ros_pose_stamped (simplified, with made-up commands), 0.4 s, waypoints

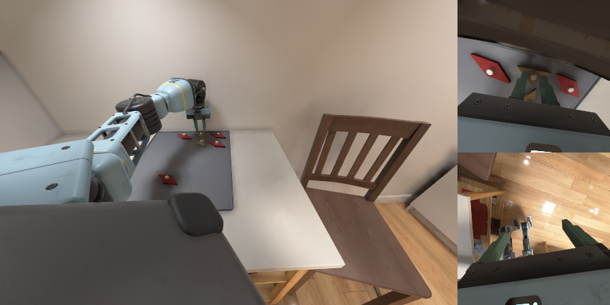R 386 -277 276, 0 0 -100, 0 -100 0, 110. L 454 744 40, 0 -1 -100, 88 -48 0, 27. Base. Head 57 37. Camera 195 73 427, 43 67 -60, 84 -54 0
right_pose: {position: {x: 0.3855, y: -0.2766, z: 0.2755}, orientation: {x: -1.000, y: 0.000, z: 0.000, w: 0.000}}
right_gripper: {position: 0.1100}
left_pose: {position: {x: 0.4537, y: 0.7443, z: 0.0396}, orientation: {x: 0.860, y: 0.511, z: -0.001, w: 0.003}}
left_gripper: {position: 0.0266}
base: {forward: 0.0000, left: 0.0000, turn_left: 0.000}
head: {pan: 0.999, tilt: 0.649}

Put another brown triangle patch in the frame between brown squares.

left_pose: {position: {x: 0.4532, y: 0.7438, z: 0.0317}, orientation: {x: 0.860, y: 0.511, z: -0.002, w: 0.003}}
base: {forward: -0.0002, left: 0.0002, turn_left: 0.000}
